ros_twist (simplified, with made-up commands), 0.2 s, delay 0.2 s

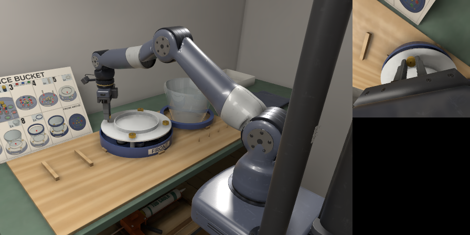R 694 96 113, -1 0 -100, 76 -65 -1, 24. Base. Camera -206 607 583, 64 -64 -42, -69 -72 4

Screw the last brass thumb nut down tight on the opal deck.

twist: {linear: {x: -0.001, y: -0.001, z: -0.024}, angular: {x: 0.00, y: 0.00, z: 0.00}}
gripper: {position: 0.000}
cmd_vel: {linear: {x: 0.000, y: 0.000}, angular: {z: 0.00}}
